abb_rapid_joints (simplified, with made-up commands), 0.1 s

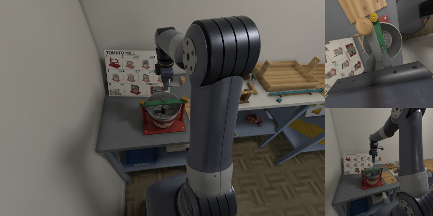R joints -1 30 77 -1 73 -82, 528 11 293, 0 -1 -100, -99 10 0, 21. Torso joints 577. Base. Head -12 51. Camera 16 138 777, 62 -13 -78, -21 -98 0
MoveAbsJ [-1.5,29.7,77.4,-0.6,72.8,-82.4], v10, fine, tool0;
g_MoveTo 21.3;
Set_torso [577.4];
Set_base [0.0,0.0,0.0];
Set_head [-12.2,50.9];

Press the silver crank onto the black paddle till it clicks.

MoveAbsJ [-3.2,31.2,76.8,-0.4,71.9,-80.7], v150, fine, tool0;
g_MoveTo 0.0;
Set_base [0.1,0.1,0.0];
Set_head [-12.1,50.9];
